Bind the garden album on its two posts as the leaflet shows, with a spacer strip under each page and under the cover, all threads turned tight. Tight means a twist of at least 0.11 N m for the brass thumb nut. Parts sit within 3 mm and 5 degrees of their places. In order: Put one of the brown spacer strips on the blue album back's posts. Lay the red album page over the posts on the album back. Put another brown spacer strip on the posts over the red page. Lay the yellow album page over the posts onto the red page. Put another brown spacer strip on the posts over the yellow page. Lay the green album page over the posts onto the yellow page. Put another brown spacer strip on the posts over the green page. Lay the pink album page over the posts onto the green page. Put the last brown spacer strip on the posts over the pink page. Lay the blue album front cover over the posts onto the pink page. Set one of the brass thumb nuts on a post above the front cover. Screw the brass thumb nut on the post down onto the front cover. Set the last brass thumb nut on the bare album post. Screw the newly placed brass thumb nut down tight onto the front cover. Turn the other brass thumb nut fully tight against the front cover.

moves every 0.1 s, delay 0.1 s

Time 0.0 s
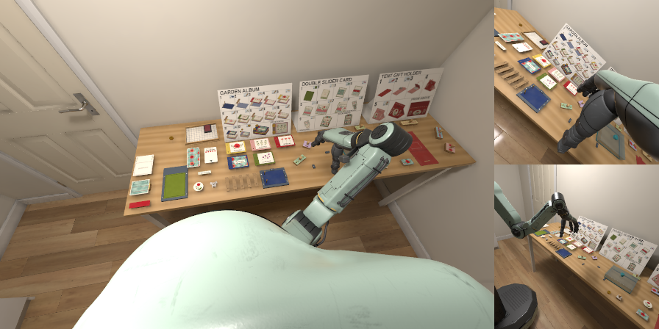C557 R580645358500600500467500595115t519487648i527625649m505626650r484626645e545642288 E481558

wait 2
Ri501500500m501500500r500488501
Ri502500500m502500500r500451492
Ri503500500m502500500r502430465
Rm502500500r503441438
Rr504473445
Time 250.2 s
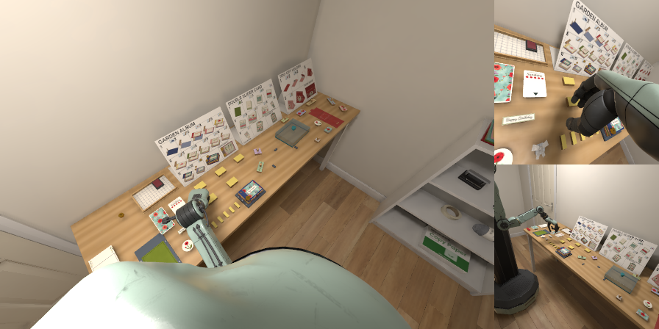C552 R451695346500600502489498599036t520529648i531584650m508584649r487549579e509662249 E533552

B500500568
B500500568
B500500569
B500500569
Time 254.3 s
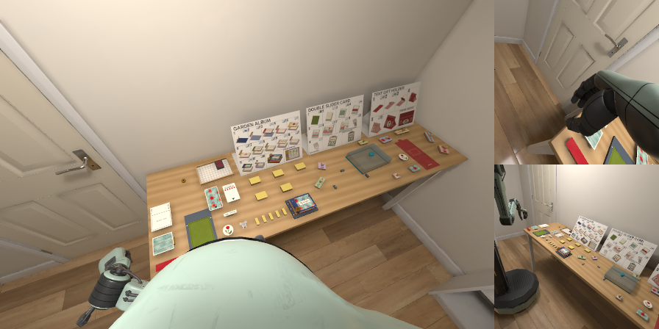C552 R391694282498600502425498567036t520529648i531584650m508584649r487549579e498662248 E491552

hold
R500500499
hold
R500500500
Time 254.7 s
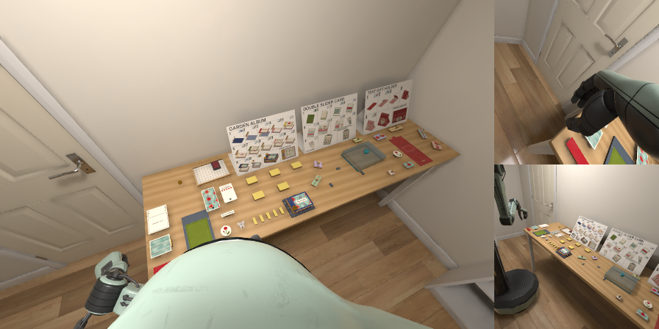C552 R390694280498600502424498565036t520529648i531584650m508584649r487549579e498662248 E490552

R500500502
R501500509500501500500
R503501518500502500500
R505503532500504500500
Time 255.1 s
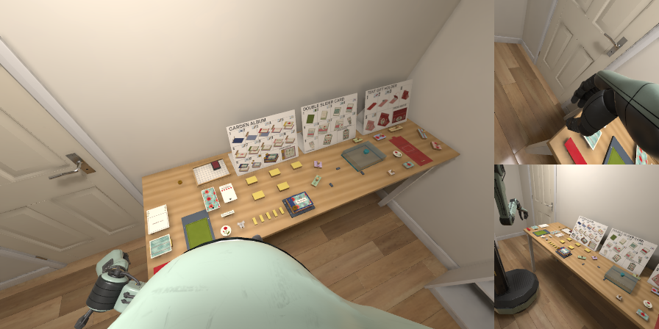C552 R390695283499600502425498566036t520529648i531584650m508584649r487549579e498662248 E490552

R507504543500505500500
R508504549500505500500
R508504551500506500500
R508504551500506500500
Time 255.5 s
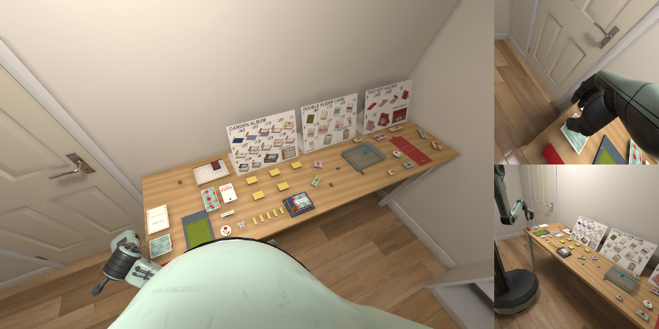C552 R393696302499600501430498571036t520529648i531584650m508584649r487549579e495662250 E490552

R508504552501506500500
R508504552501507499500
R508504552501507499500
R508503552501506500500
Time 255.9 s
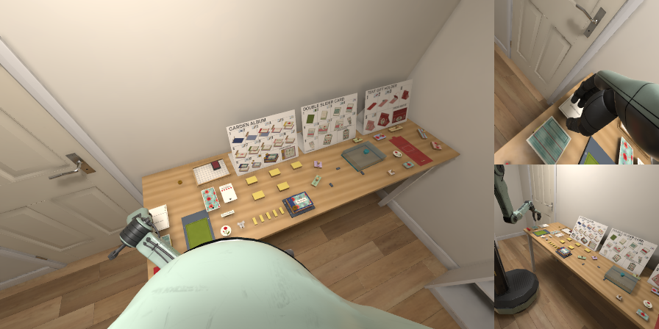C552 R397698325499600500438499578036t520529648i531584650m508584649r487549579e490661256 E490552

R508503551501506500500
R508504551500506500500
R508504552500506500500
R508504552501506500500
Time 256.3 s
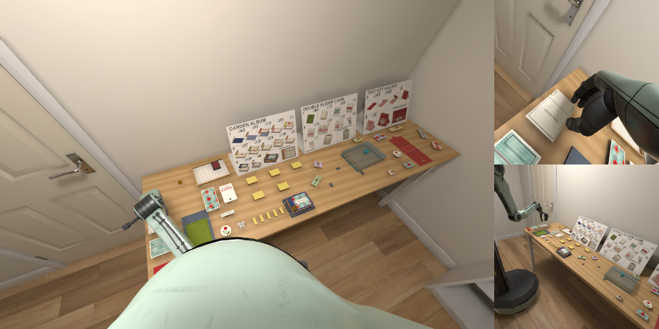C552 R401700349499600500445500583036t520529648i531584650m508584649r487549579e483659266 E490552

R507504551501506500500
R508504551501506499500
R508503551501506499500
R507503552501506500500
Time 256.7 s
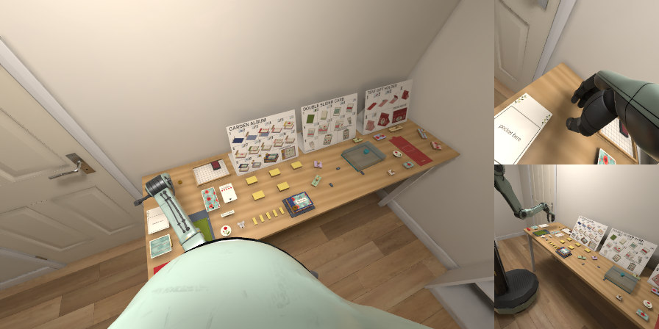C552 R404702372500600500453500588036t520529648i531584650m508584649r487549579e477654279 E490552

R507504550501506500500
R507505547501506500500
R506507540501505500500
R504512529501504500500
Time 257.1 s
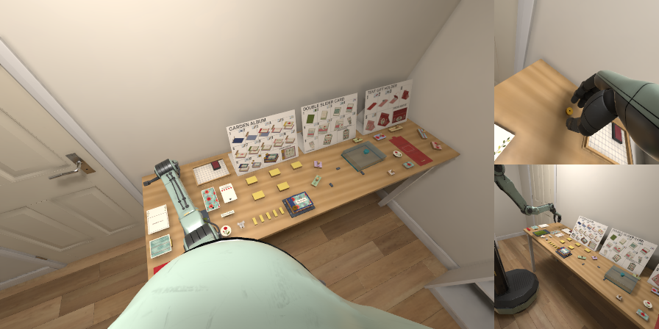C552 R408704393500600499461501592036t520529648i531584650m508584649r487549579e471646294 E490552

R502515518
R500513508
R499510502
hold
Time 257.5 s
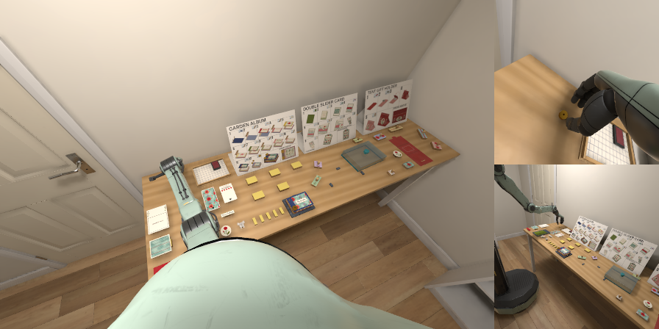C552 R409710401500600500463500593036t520529648i531584650m508584649r487549579e469640302 E490552

hold
hold
hold
hold
R499505500
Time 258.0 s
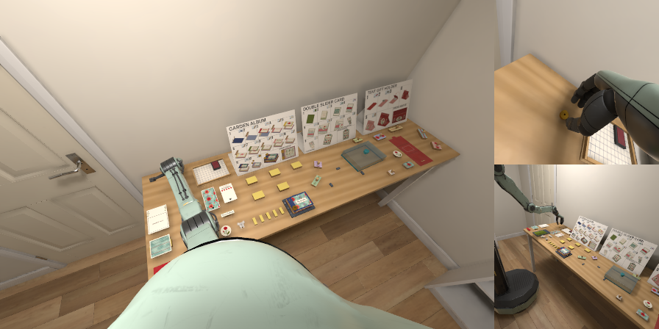C552 R409711401500600500463500593036t520529648i531584650m508584649r487549579e469640302 E490552

R498510500500501500500
R498516500
R498521501
R499521500
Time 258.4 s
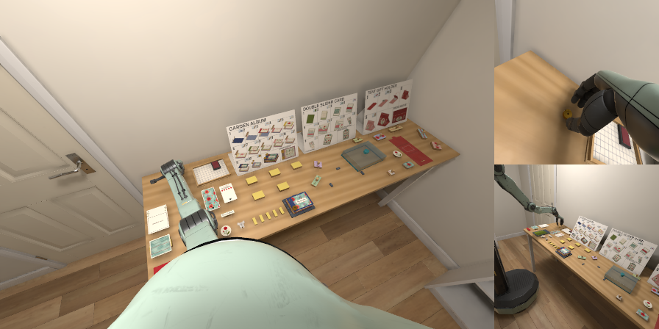C552 R408716401500600500464500593036t520529648i531584650m508584649r487549579e468638303 E490552

R499516500
R500511500
R500506500
hold
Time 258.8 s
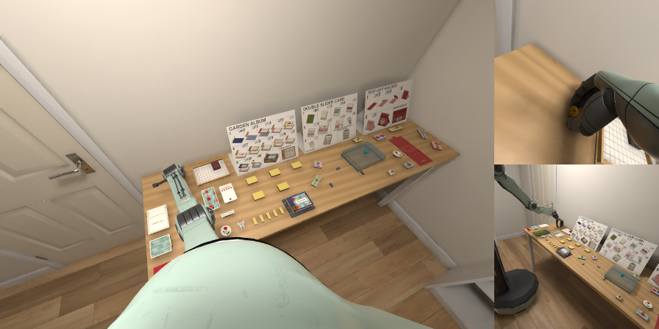C552 R408723401500600500464500593036t520529648i531584650m508584649r487549579e466635306 E490552

R500501500
Rt500502500i500498500m500499500
Rt500505500i500495500m500496500
hold
Rt500505500i500495500m500496500
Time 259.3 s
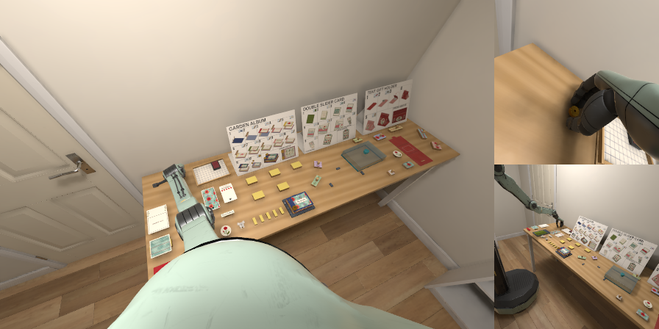C552 R407723401500600500464500593031t520530649i531580650m508581649r487549579e465635306 E490552

Rt500504500i500495500m500496500
Rt500504500i500495500m500496500
Rt500505500i500495500m500496500
Rt500505500i500495500m500496500
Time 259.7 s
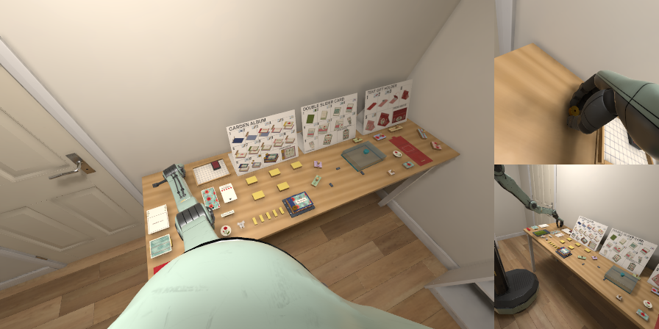C552 R407723401500600500464500593023t520533649i531574650m508576649r487549579e465635307 E490552

Rt500506500i500495500m500496500
Rt500502500i500499500m500496501
Rm500499500
Rt500507498i499497499m500499499
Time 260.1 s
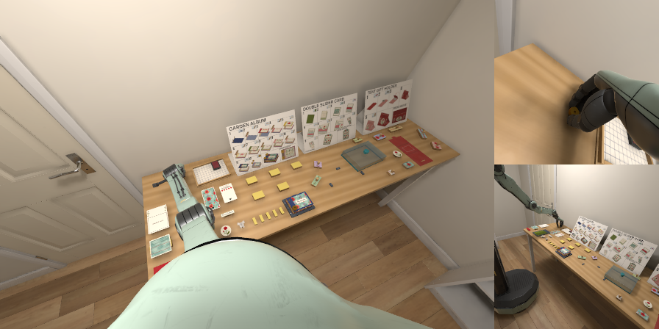C551 R407723401500600500464500593018t520535650i531571650m508573650r487549579e465635307 E490552

Rt501511497i499494498m500498498r500500497
Rt501514496i499493498m500496498
Rr500500496
Rm499495498r500500497
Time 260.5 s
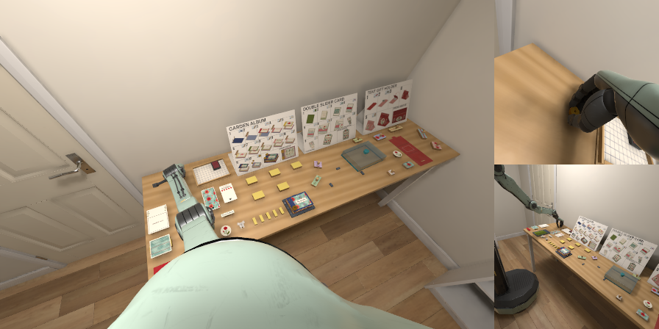C552 R407723401500600500464500593016t519537649i531570650m508573650r487549577e465635307 E490552

Rt501511497r500500497
Rr500500497
Rm500495498r500501497
R501500500
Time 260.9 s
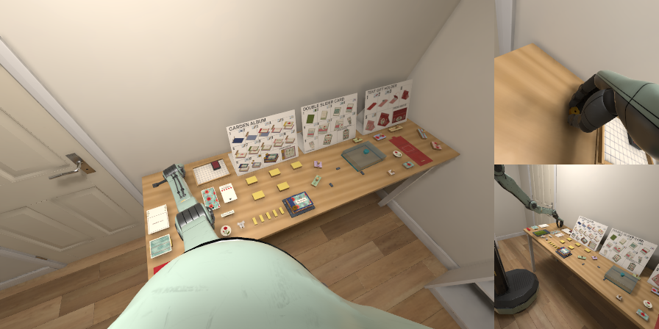C552 R407723401500600500464500593016t519537649i531570650m508573650r487549573e465635306 E490552

R501495500r500501497
R500486500
R500473500r500501497
R502464500
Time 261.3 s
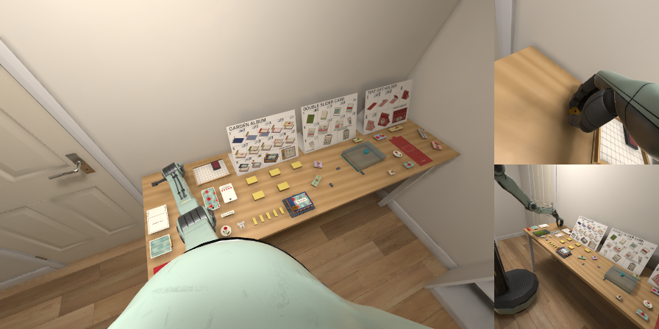C552 R408719401500600500464500593016t519537649i531570650m508573650r487550569e467637305 E490552

R512465498
R524472494
R538484491
R549494490
